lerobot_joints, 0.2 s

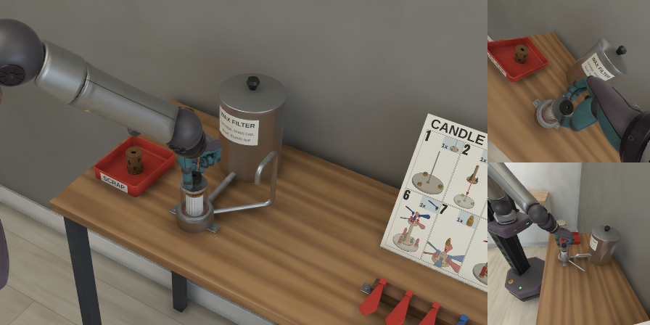R joints 31 32 23 101 35 36 -89, 552 -5 130, 0 -1 -100, 65 76 0, 41, tips 15 18 125, 24 75 125, 6 75 125, -10 40 66, -22 39 60. Torso joints 671. Base. Camera 97 -1059 1133, 37 67 -64, 89 -45 3
{"j1.pos": 31.2, "j2.pos": 32.2, "j3.pos": 23.5, "j4.pos": 101.1, "j5.pos": 35.3, "j6.pos": 35.6, "j7.pos": -88.8, "grip.pos": 43, "thumb_x.pos": 15.4, "thumb_y.pos": 18.3, "thumb_z.pos": 124.5, "index_x.pos": 23.5, "index_y.pos": 74.8, "index_z.pos": 125.1, "middle_x.pos": 5.8, "middle_y.pos": 74.8, "middle_z.pos": 125.2, "ring_x.pos": -10.1, "ring_y.pos": 40.3, "ring_z.pos": 66.1, "little_x.pos": -21.6, "little_y.pos": 38.8, "little_z.pos": 59.6, "t1.pos": 671.2, "forward.pos": 0.0, "left.pos": 0.0, "turn_left.pos": 0.0}

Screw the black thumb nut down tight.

{"j1.pos": 31.6, "j2.pos": 43.2, "j3.pos": 27.5, "j4.pos": 83.8, "j5.pos": 20.0, "j6.pos": 63.6, "j7.pos": -108.7, "grip.pos": 43, "thumb_x.pos": 15.5, "thumb_y.pos": 18.4, "thumb_z.pos": 124.6, "index_x.pos": 23.5, "index_y.pos": 74.6, "index_z.pos": 125.1, "middle_x.pos": 5.8, "middle_y.pos": 74.8, "middle_z.pos": 125.1, "ring_x.pos": -10.1, "ring_y.pos": 40.4, "ring_z.pos": 66.1, "little_x.pos": -21.4, "little_y.pos": 38.8, "little_z.pos": 59.7, "t1.pos": 671.2, "forward.pos": 0.0, "left.pos": -0.1, "turn_left.pos": 0.0}
